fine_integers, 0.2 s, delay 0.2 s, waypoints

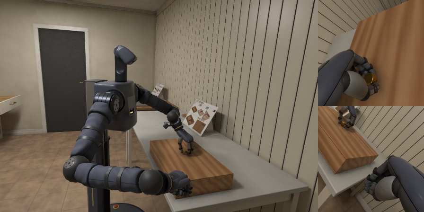R 458 -406 132, 20 35 -91, 45 80 41, 0, tips 15 42 124, 21 51 126, 4 49 125, -12 51 121, -28 53 109. L 452 9 107, 0 3 -100, -91 41 2, 19, tips 15 -30 124, 21 -64 125, 4 -65 125, -12 -59 122, -27 -61 109. Base. Camera 500 -1053 605, -19 96 -21, 98 21 4
45793,-40614,13210,7544,28782,6096,0,1465,4157,12355,2124,5138,12559,424,4910,12495,-1247,5113,12136,-2776,5295,10949,45184,857,10687,-16975,26215,467,1932,1517,-2979,12385,2065,-6369,12498,384,-6454,12493,-1228,-5919,12154,-2744,-6137,10878,0,0,0

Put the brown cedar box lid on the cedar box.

45782,-40530,13265,7540,28776,6097,64,1498,4300,12307,2159,4888,12495,393,4928,12467,-1247,5170,12136,-2766,5332,10949,45067,915,10782,-17058,26149,534,449,1534,-3978,12092,2031,-5783,12327,479,-6079,12359,-1229,-5912,12156,-2739,-6132,10880,6,0,-7
